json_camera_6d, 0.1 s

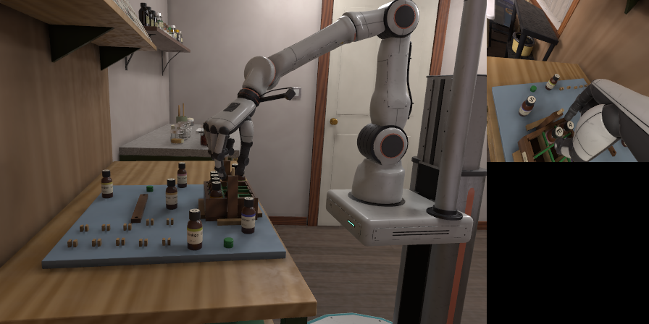R -33 22 933, -3 98 20, -70 12 -70, 24, tips 21 33 177, 22 97 178, 10 61 94, -14 57 84, -31 58 75. Base. Camera 365, 2 -98 -21
{"arm": {"position": [-0.033, 0.022, 0.933], "rotation": [0.710, 0.162, -0.685, -0.703, 0.122, -0.700], "gripper": 0.024, "thumb": [0.021, 0.033, 0.177], "index": [0.022, 0.097, 0.178], "middle": [0.010, 0.061, 0.094], "ring": [-0.014, 0.057, 0.084], "little": [-0.031, 0.058, 0.075]}, "base": [0.000, 0.000, 0.000]}

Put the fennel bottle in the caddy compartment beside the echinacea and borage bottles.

{"arm": {"position": [-0.030, -0.021, 0.939], "rotation": [0.698, 0.164, -0.697, -0.716, 0.120, -0.688], "gripper": 0.026, "thumb": [0.021, 0.033, 0.177], "index": [0.021, 0.100, 0.179], "middle": [0.009, 0.061, 0.100], "ring": [-0.014, 0.057, 0.089], "little": [-0.029, 0.055, 0.080]}, "base": [0.000, 0.000, 0.000]}
